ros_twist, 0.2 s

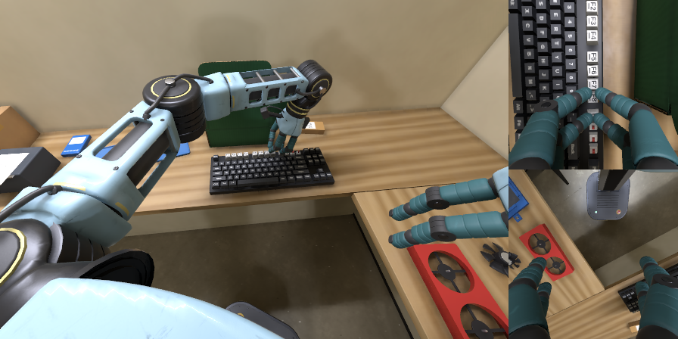R 282 -153 1255, 0 0 -100, 0 100 0, 112, tips 19 -66 131, 19 66 131, -19 66 131, -19 -66 131. L 552 152 1052, -13 26 -96, 87 49 1, 2, tips 19 9 131, 19 -9 131, -19 -8 130, -19 8 130. Base. Camera 121 30 1476, 58 27 -77, 42 -91 0

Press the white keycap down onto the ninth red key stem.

right_twist: {linear: {x: 0.000, y: 0.000, z: 0.000}, angular: {x: 0.00, y: 0.00, z: 0.00}}
right_gripper: {position: 0.112}
right_thumb: {thumb_x: 0.000, thumb_y: 0.000, thumb_z: 0.000}
right_index: {index_x: 0.000, index_y: 0.000, index_z: 0.000}
right_middle: {middle_x: 0.000, middle_y: 0.000, middle_z: 0.000}
right_ring: {ring_x: 0.000, ring_y: 0.000, ring_z: 0.000}
left_twist: {linear: {x: 0.002, y: 0.001, z: 0.007}, angular: {x: 0.00, y: 0.00, z: 0.00}}
left_gripper: {position: 0.011}
left_thumb: {thumb_x: 0.000, thumb_y: 0.029, thumb_z: 0.000}
left_index: {index_x: 0.000, index_y: -0.031, index_z: -0.002}
left_middle: {middle_x: 0.000, middle_y: -0.042, middle_z: 0.003}
left_ring: {ring_x: 0.000, ring_y: 0.037, ring_z: 0.003}
cmd_vel: {linear: {x: 0.000, y: 0.000}, angular: {z: 0.00}}
